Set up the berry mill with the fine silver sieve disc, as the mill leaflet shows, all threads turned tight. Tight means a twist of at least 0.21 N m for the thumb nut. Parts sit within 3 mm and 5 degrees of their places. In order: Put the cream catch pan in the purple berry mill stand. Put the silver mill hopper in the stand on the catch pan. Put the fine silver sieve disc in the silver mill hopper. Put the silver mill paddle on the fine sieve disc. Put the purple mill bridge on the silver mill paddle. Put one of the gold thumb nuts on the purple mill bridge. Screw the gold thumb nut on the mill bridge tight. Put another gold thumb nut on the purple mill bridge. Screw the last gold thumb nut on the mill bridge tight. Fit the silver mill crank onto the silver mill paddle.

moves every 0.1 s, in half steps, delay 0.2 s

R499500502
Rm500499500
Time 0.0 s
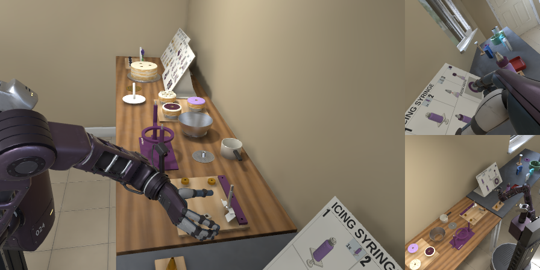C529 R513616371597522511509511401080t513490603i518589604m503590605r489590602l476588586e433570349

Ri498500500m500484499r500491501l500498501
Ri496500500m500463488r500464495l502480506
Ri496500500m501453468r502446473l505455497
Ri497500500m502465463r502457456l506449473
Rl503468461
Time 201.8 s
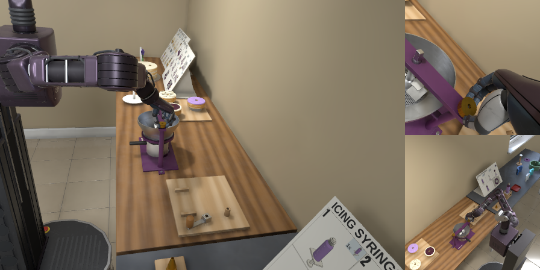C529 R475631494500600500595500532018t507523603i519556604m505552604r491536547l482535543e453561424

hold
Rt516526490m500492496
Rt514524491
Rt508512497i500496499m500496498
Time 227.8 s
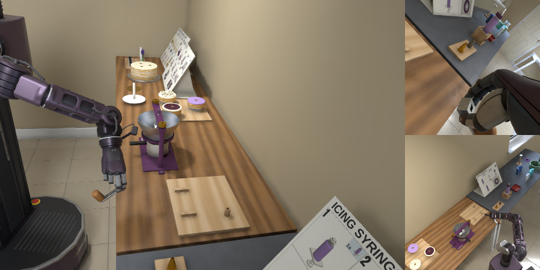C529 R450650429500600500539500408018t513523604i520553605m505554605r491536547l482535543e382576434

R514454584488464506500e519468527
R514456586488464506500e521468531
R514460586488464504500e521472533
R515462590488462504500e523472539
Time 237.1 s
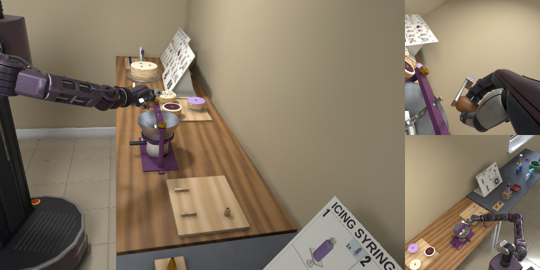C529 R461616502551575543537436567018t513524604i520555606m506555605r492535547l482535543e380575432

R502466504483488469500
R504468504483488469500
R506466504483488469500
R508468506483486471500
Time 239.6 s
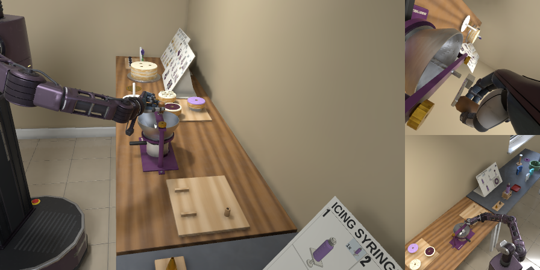C529 R471619505587522545455497589018t513524604i520555605m506555605r492535547l482535543e387585441

R496516502
R498516504
R498518504500498500500
R500518502500496500500
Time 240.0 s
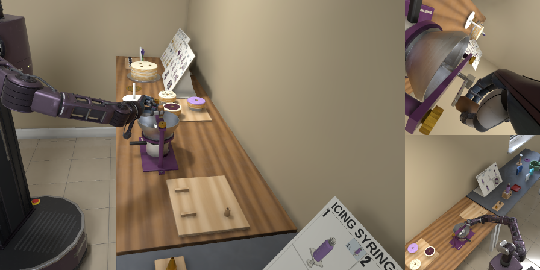C529 R470623504589520541459498591018t513524604i520555605m506555605r492535547l482535543e385588440

R500518502500496500500
R498512502
hold
hold
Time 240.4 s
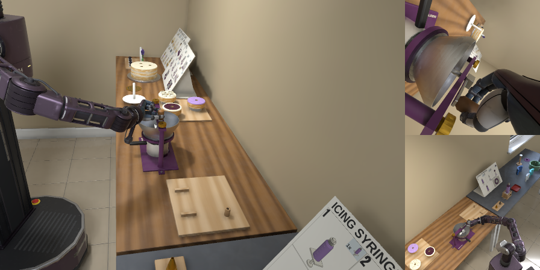C529 R471627504588521543457498590018t513524604i520555606m506555605r492535547l482535543e386591441

hold
Rt502517495i499490497m499493498r500501500
Rt501506498i500496499m500498499
Rt500499500i500501500m500501500r500499500
Rt500497500i500503500m500503500r500499500
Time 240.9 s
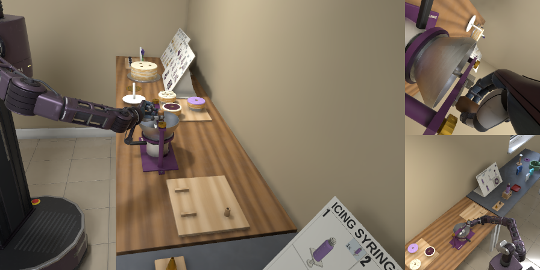C529 R471627504588521543457498590018t513524604i520555606m505555605r492535547l482535543e386591441

Rt500495500i499505500m500505500
Rt500489500i499511500m500511500r500500503l500499503
Rt500491500i500508500m500508500r500499503
Rt500495500m500504500r500499506l501499505
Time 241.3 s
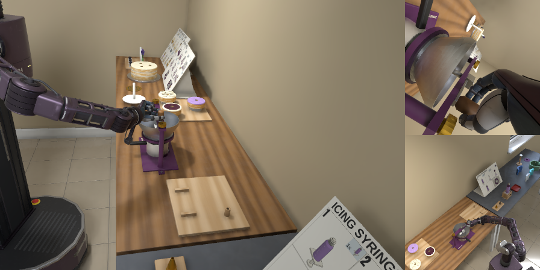C529 R471627504588521543457498590024t513521604i520558606m505558605r492535547l482535543e386591441

Rl500500503
hold
R496498500r500500502l500500501
R480492493r500500502l501499502
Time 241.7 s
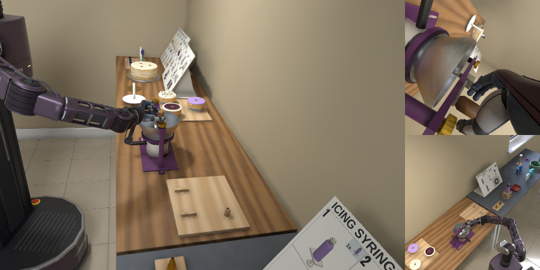C529 R471627504588521543457498590040t513513604i520566606m506566605r492534553l482534548e386591441

R462484485l501499502
R455478481
R451474479t500494500i500505500m500506500
R447464476t500485500i500515500m500515500
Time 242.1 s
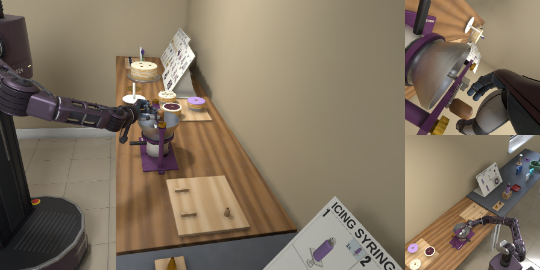C529 R465625502588521543457498590040t513513604i520566606m506566605r492534555l482533549e383590437

R439454472
R433448470
R433448470
R443454476
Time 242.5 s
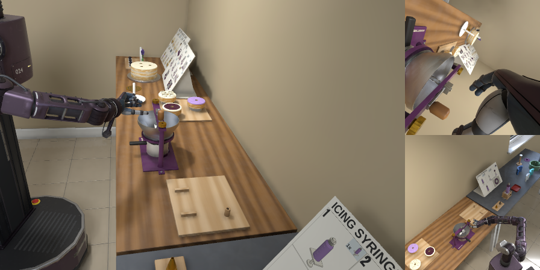C529 R455618497588521542457498590064t512501605i520578606m506578605r492534555l482533550e373585426

R456466483
R476480491
hold
R498500502
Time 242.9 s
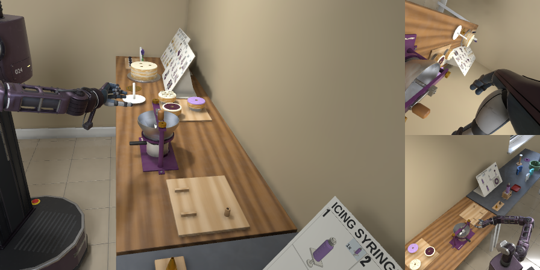C529 R443609491588520542457498590070t513498604i520581606m506580605r492534555l482533550e361579418

hold
hold
hold
hold
